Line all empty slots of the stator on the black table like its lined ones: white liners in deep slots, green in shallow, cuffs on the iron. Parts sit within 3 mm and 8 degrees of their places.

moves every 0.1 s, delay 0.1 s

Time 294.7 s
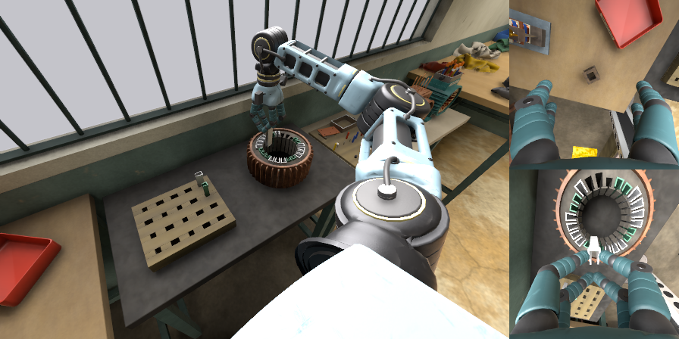C546 R512596389501600498582498442010t518487630i519513630m481505631r481493630e566557338 L365578249500600500566500575112t519566631i519434631m481434631r481566631e393533178 E451546

R540502540501491498500
R529505529501493499500
R518507518501495499500
R509508509
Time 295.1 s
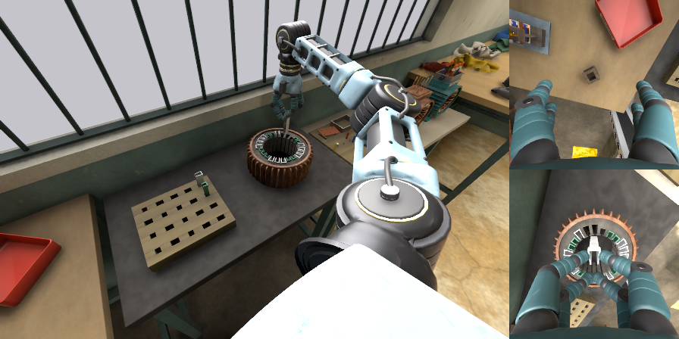C546 R526597404502600498588497452010t518487630i519513630m481505631r481493630e562557340 L365578249500600500566500575112t519566631i519434631m481434631r481566631e393533178 E451546

R503507503
hold
hold
hold
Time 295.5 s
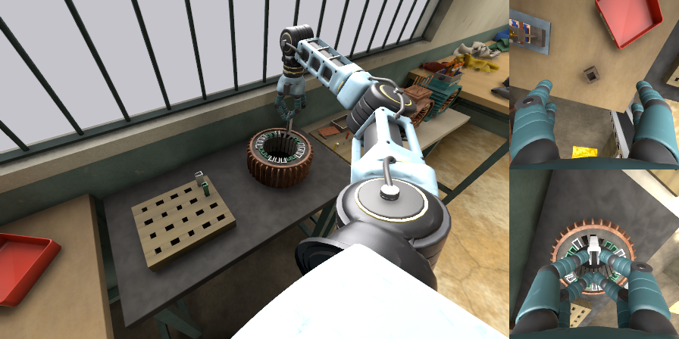C546 R529599407502600498589497454010t518487630i519513630m481505631r481493630e561558340 L365578249500600500566500575112t519566631i519434631m481434631r481566631e393533178 E451546

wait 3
R500499498
hold
hold
R501502497501500501500
R501504497501499502500
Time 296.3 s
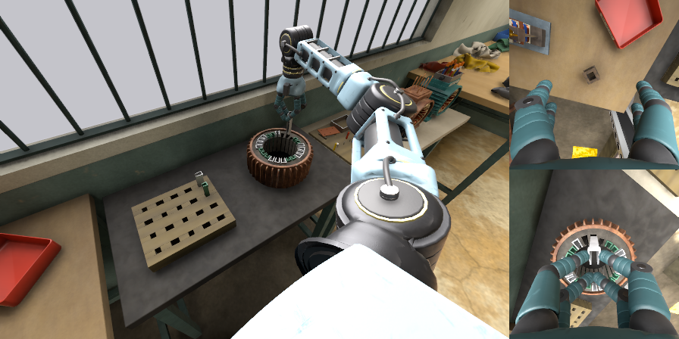C546 R529600407503600498589497454010t518487630i519513630m481505631r481493630e561558340 L365578249500600500566500575112t519566631i519434631m481434631r481566631e393533178 E451546

R501506497501499502500
R501506498
R500506498
R500505499
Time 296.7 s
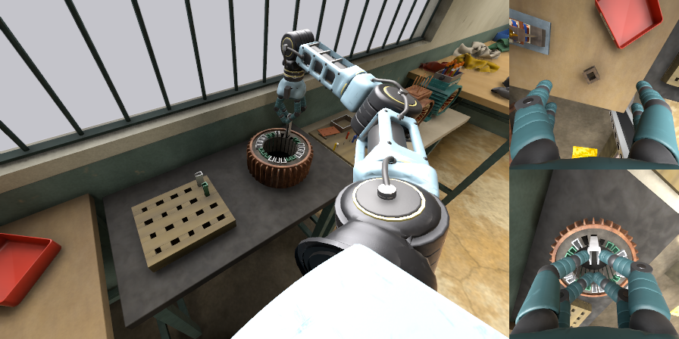C546 R529602406501600499589499455010t518487630i519513630m481505631r481493630e563558339 L365578249500600500566500575112t519566631i519434631m481434631r481566631e393533178 E451546

R500505499
R500505499
hold
hold
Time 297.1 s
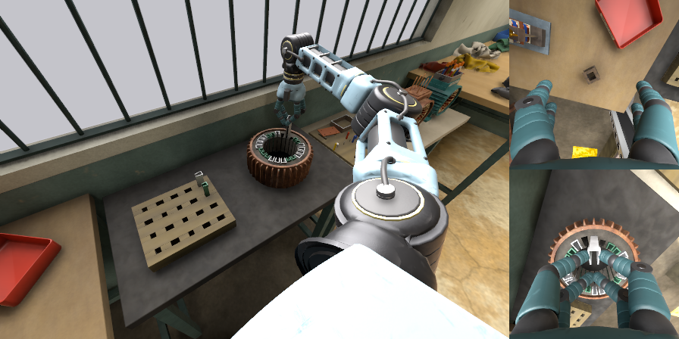C546 R529604407501600499589499455010t518487630i519513630m481505631r481493630e563558339 L365578249500600500566500575112t519566631i519434631m481434631r481566631e393533178 E451546

hold
R501503498
R501505498
R501507499
R500506499
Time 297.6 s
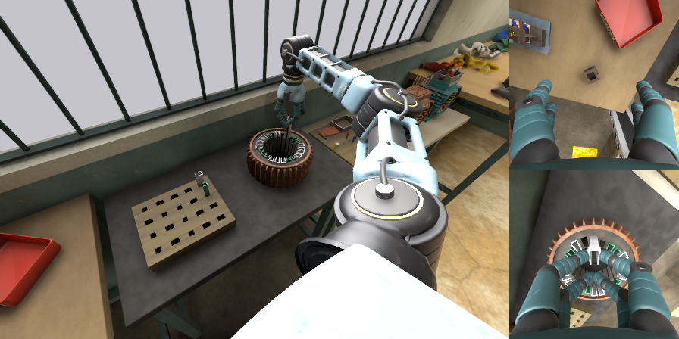C546 R529605406501600500589499455010t518487630i519513630m481505631r481493630e564558339 L365578249500600500566500575112t519566631i519434631m481434631r481566631e393533178 E451546

R500505499
hold
R501502499
hold
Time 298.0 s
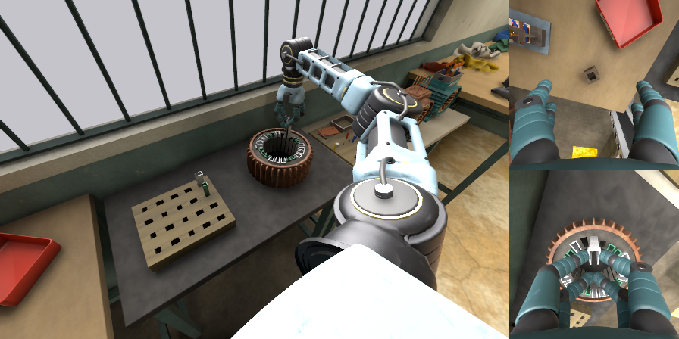C546 R529606407501600500589499455010t518487630i519513630m481505631r481493630e564559339 L365578249500600500566500575112t519566631i519434631m481434631r481566631e393533178 E451546

hold
R501505499
R500509499
R500518499
R500525499
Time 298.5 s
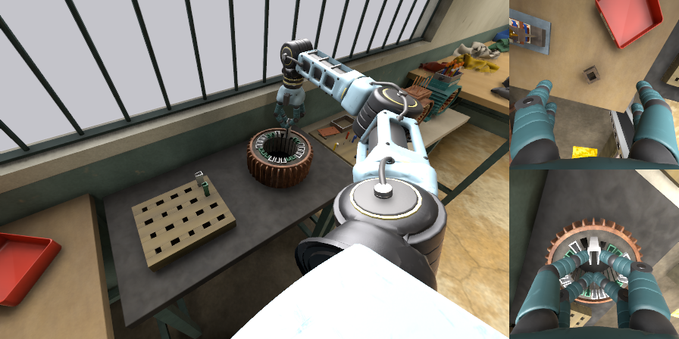C546 R529607407501600500589499455010t518487630i519513630m481505631r481493630e564559339 L365578249500600500566500575112t519566631i519434631m481434631r481566631e393533178 E451546

R501531499
R501532499
R501527499
R501519499
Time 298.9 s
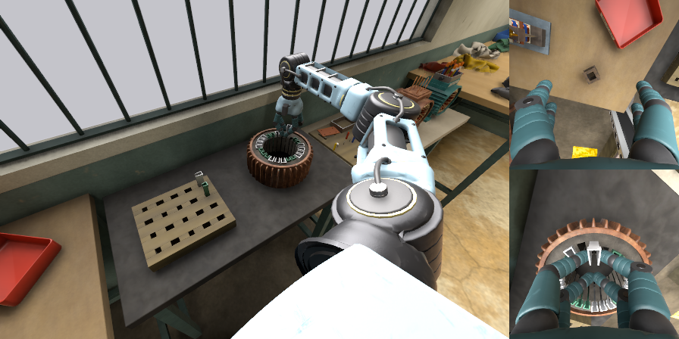C546 R529617406501600499589499455007t518489630i519512629m481505631r481493630e564561339 L365578249500600500566500575112t519566631i519434631m481434631r481566631e393533178 E451546

R501510499
hold
hold
hold
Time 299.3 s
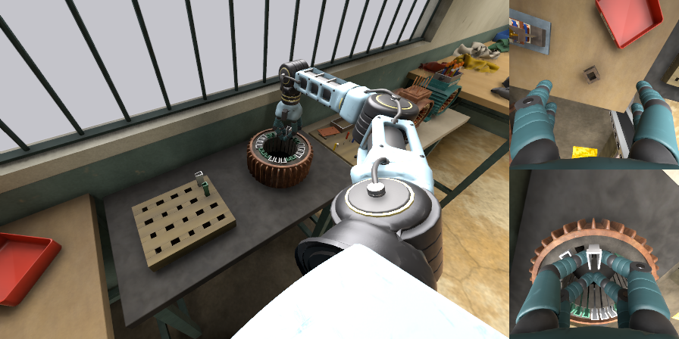C546 R529620407501600500589499455007t518489629i519512629m481505631r481493630e564561339 L365578249500600500566500575112t519566631i519434631m481434631r481566631e393533178 E451546

hold
Rt500503499i500495498m500493497r500507497
Rt500501500i500501500m500499500r500499500
Rt500498500i500502500m500502500r500498500
Rt500496500i500504500m500504500r500496500
Rt500492501i500507501m500512500r500490500
Rt500492501i500508501m500512500r500490500
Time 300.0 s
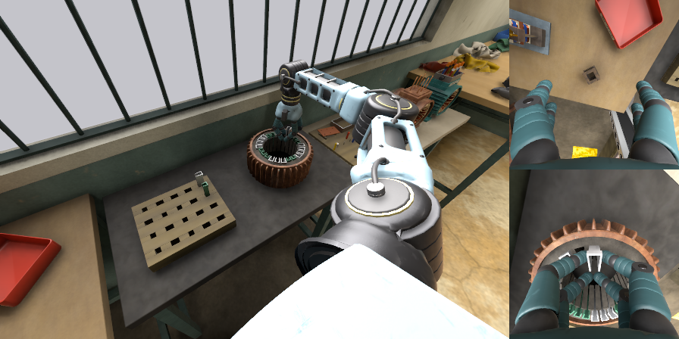C546 R529620406501600499589499455013t518486630i519515630m481508631r481490631e564562339 L365578249500600500566500575112t519566631i519434631m481434631r481566631e393533178 E451546

Rt500497501i500503501m500510500
hold
R500491499t500501500
R500475499
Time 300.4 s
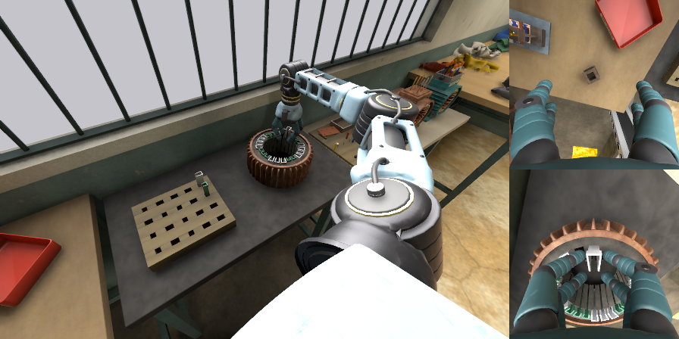C546 R529620406501600499589499455022t518481631i519520631m481519631r481481631e564562339 L365578249500600500566500575112t519566631i519434631m481434631r481566631e393533178 E451546

R498468502501500502500t500499500
R496473506503500505500
R493486509504500506500
R493496510504500507500
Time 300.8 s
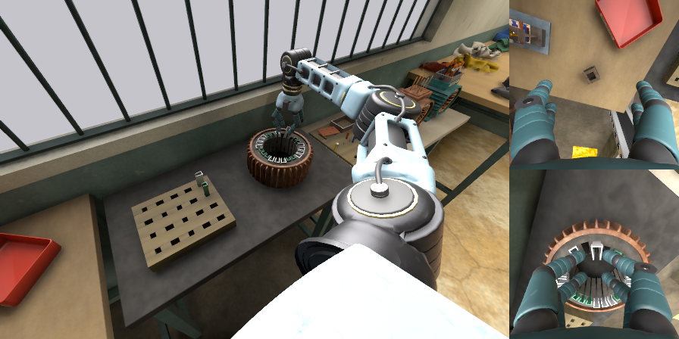C546 R528612408497600501589503455023t518480631i519519631m481519631r481481631e564560339 L365578249500600500566500575112t519566631i519434631m481434631r481566631e393533178 E451546

R494503508
R497508504
R498512501
R499516499
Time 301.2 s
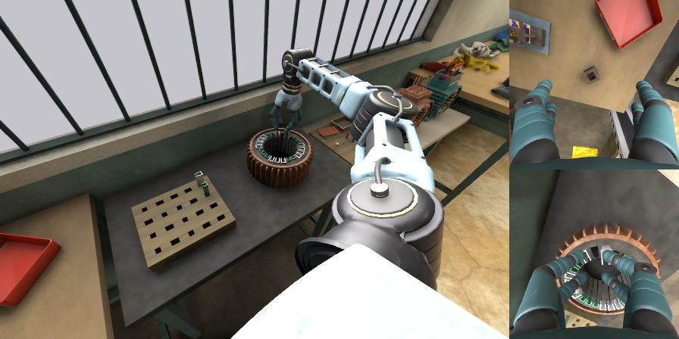C546 R526613411493600504589508455022t518480631i519519630m481519631r481481631e563560339 L365578249500600500566500575112t519566631i519434631m481434631r481566631e393533178 E451546

R499518499500500501500i500501501
R500517499
R500513499i500501501
hold
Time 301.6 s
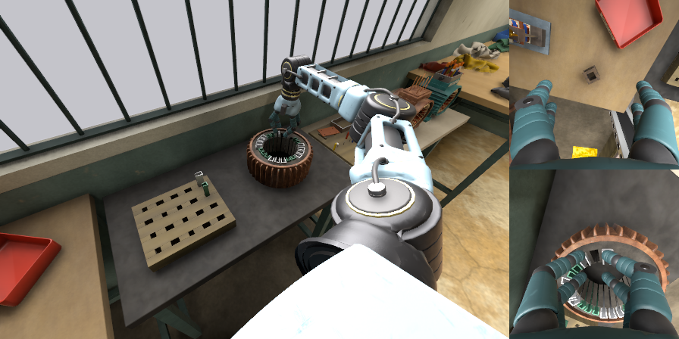C546 R526618411492600504589509455021t518480631i519518630m481519631r481481631e563562339 L365578249500600500566500575112t519566631i519434631m481434631r481566631e393533178 E451546

Ri500503502
hold
Ri500504502
Ri500505502
R500501500
R500491499i500506502
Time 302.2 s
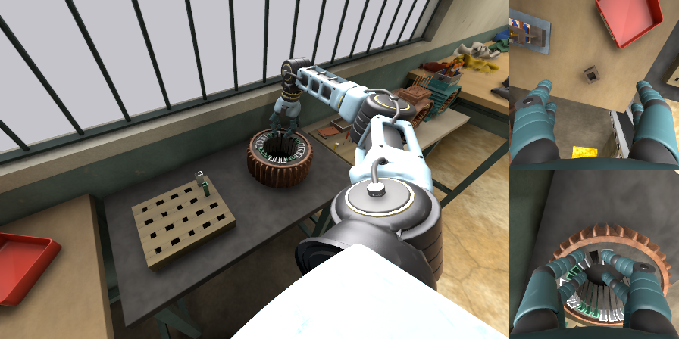C546 R526618411492600504589509455021t518480631i519517631m481519631r481481631e563562339 L365578249500600500566500575112t519566631i519434631m481434631r481566631e393533179 E451546

R499481498
R494476493500503500500
R486478485499505500500i500499499
R473486474499508499500i500497499e504495499
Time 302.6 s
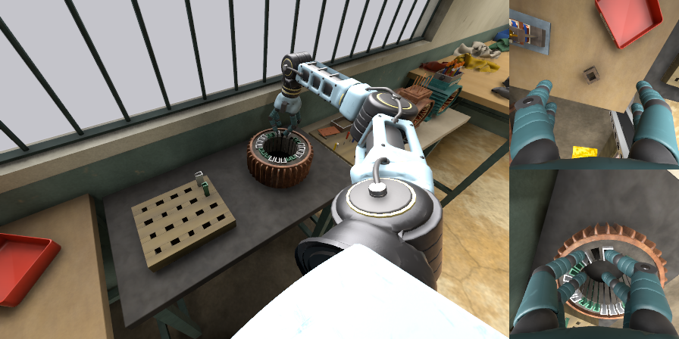C546 R525614410492600504589509454026t518480631i519522632m481519631r481481631e563561339 L365578249500600500566500575112t519566631i519434631m481434631r481566631e393533178 E451546

R461493464498511499500e503496499
R448498453498513498500e500498500
R439499444498514499500
R433499438498514499500
